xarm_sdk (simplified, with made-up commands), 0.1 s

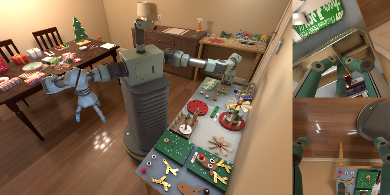R 304 -417 284, 0 0 -100, 0 100 0, 142, tips 0 -82 147, 71 41 147, -71 41 147. L 222 739 49, -1 3 -100, -48 88 3, 1, tips 0 10 147, 6 -5 147, -7 -5 147. Base. Camera 936 -360 849, -71 29 -64, 42 90 -6
right.set_servo_cartesian([303.7, -417.5, 284.3, -180.0, -0.1, -180.0])
right.set_gripper_position(850)
right.move_thumb(0.0, -81.8, 146.7)
right.move_index(70.7, 40.8, 146.7)
right.move_middle(-70.7, 40.8, 146.7)
left.set_servo_cartesian([221.9, 738.5, 48.8, 178.2, 0.2, -151.3])
left.set_gripper_position(8)
left.move_thumb(0.0, 9.7, 147.1)
left.move_index(6.3, -5.0, 147.3)
left.move_middle(-6.8, -5.0, 146.7)
base.move(0.0, 0.0, 0.0)

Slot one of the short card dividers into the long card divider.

right.set_servo_cartesian([303.9, -417.5, 284.3, -180.0, -0.2, -180.0])
left.set_servo_cartesian([222.0, 738.6, 48.4, 178.3, 0.2, -151.3])
left.set_gripper_position(34)
left.move_thumb(0.0, 12.7, 147.1)
left.move_index(8.3, -6.0, 147.3)
left.move_middle(-9.8, -6.0, 146.8)
base.move(-0.1, 0.1, 0.0)
